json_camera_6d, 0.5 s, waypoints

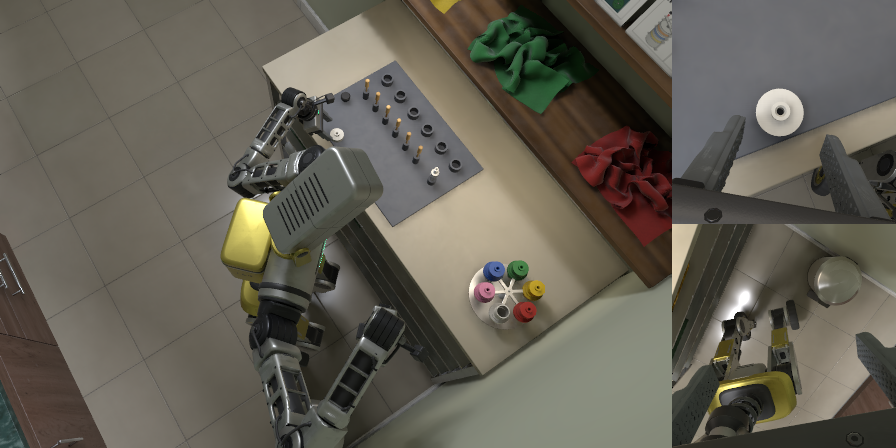R 86 258 1174, -1 32 95, -24 92 -32, 110. L -25 -319 1793, 49 27 83, 2 95 -32, 61. Base. Camera 1666, 1 -32 -95
{"right": {"position": [0.086, 0.258, 1.174], "rotation": [0.972, 0.225, -0.067, -0.235, 0.919, -0.317], "gripper": 0.110}, "left": {"position": [-0.025, -0.319, 1.793], "rotation": [0.874, -0.171, -0.456, 0.017, 0.947, -0.321], "gripper": 0.061}, "base": [0.000, 0.000, 0.000]}

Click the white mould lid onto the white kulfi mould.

{"right": {"position": [0.086, 0.258, 1.174], "rotation": [0.972, 0.225, -0.067, -0.235, 0.919, -0.317], "gripper": 0.110}, "left": {"position": [0.004, -0.309, 1.840], "rotation": [0.874, -0.171, -0.455, 0.018, 0.947, -0.321], "gripper": 0.061}, "base": [0.000, 0.000, 0.000]}
